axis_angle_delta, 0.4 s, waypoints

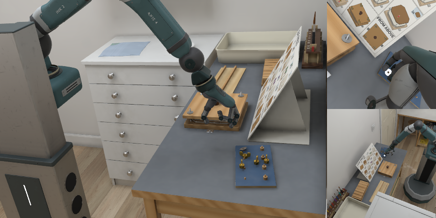R 154 -564 81, -5 21 -98, 16 -96 -21, 42, tips 15 7 119, 15 86 119, 6 44 74. Base. Camera -950 -848 711, 83 35 -44, 33 -93 -12

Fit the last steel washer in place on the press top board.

position: -4.0 -4.2 -2.1; rotation: 0.56 -0.02 -0.83 6.8; gripper: 4.3; thumb: 0.0 0.0 0.0; index: 0.0 0.0 0.0; middle: 0.0 0.0 0.0
base: 0.0 0.0 0.0
